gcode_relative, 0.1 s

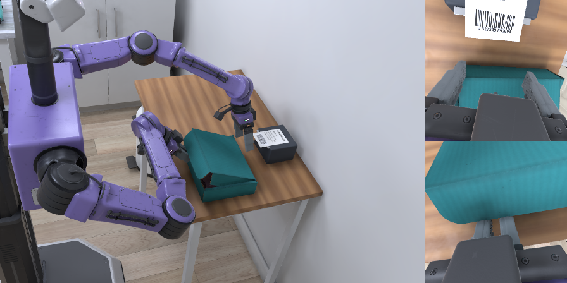R 467 40 69, 68 1 -73, 1 -100 0, 16. L 681 60 89, 17 -24 -95, -2 -97 24, 90. Base. Camera 94 -995 1151, 30 68 -67, 95 -29 13

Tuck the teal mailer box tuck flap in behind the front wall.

T2 G91 G1 X-0.5 Y4.1 Z2.8 A-1.2 B1.1 C0.0 S90.4
